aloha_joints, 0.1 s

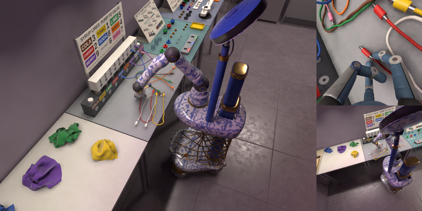R joints -28 33 3 109 -45 53 -51, 497 96 879, 22 -50 -84, -34 76 -55, 26, tips 0 28 102, 15 9 146, -15 8 147. Torso joints 497. Base. Camera -143 1226 2169, 27 -62 -74, -92 -39 -1
[-0.484, 0.573, 0.053, 1.900, -0.791, 0.922, -0.886, 0.18, 0.000, 0.028, 0.102, 0.015, 0.009, 0.146, -0.015, 0.008, 0.147, 0.497, 0.000, 0.000, 0.000]

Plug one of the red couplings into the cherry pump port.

[-0.481, 0.594, 0.045, 1.899, -0.799, 0.906, -0.873, 0.19, 0.000, 0.028, 0.102, 0.015, 0.009, 0.146, -0.015, 0.007, 0.147, 0.497, 0.000, 0.000, 0.000]
